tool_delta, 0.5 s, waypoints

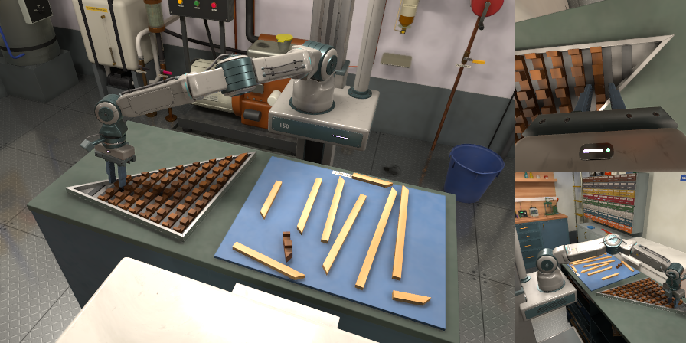R -416 753 877, -9 98 -19, -89 0 45, 30. Base. Camera 791, 0 63 77, 100 0 0

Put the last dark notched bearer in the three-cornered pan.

R508482458504501482500 B500500500
